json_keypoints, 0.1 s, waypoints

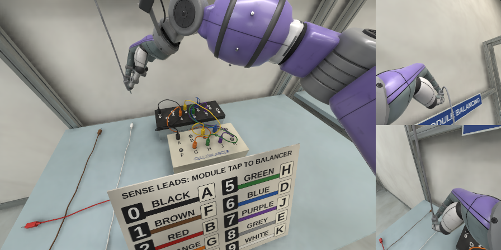R 485 164 339, -38 50 -78, 81 59 -1, 4, tips 15 32 124, 16 58 126, 7 44 74, -10 40 66. L 519 190 801, 49 -64 -59, -77 0 -64, 1, tips 15 -35 124, 16 -58 126, 7 -45 62, -10 -44 55. Base. Head 0 46. Camera 147 0 512, 70 0 -72, 0 -100 0
{"right": {"points": [529.9, 104.1, 432.4, 475.1, 156.8, 338.8, 494.2, 170.8, 338.5], "thumb": [14.7, 32.0, 124.3], "index": [16.0, 57.6, 126.3], "middle": [6.6, 43.7, 74.3], "ring": [-9.8, 40.5, 66.1]}, "left": {"points": [460.2, 267.1, 871.5, 511.3, 190.5, 793.8, 527.6, 190.5, 807.5], "thumb": [14.8, -35.4, 123.8], "index": [15.8, -58.1, 125.5], "middle": [6.6, -45.1, 62.1], "ring": [-9.9, -43.8, 55.3]}, "base": [0.0, 0.0, 0.000], "head": [0.001, 0.799]}

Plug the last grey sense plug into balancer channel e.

{"right": {"points": [529.5, 102.8, 431.7, 476.6, 157.9, 338.7, 492.8, 169.6, 338.6], "thumb": [15.7, 38.0, 122.3], "index": [17.0, 50.6, 123.3], "middle": [6.6, 43.8, 74.2], "ring": [-9.8, 40.5, 65.3]}, "left": {"points": [460.7, 267.1, 871.2, 511.8, 190.1, 794.0, 527.1, 190.0, 806.8], "thumb": [18.2, -48.7, 120.0], "index": [17.9, -45.4, 121.2], "middle": [6.5, -45.2, 62.1], "ring": [-9.9, -43.9, 55.3]}, "base": [0.0, -0.1, 0.000]}
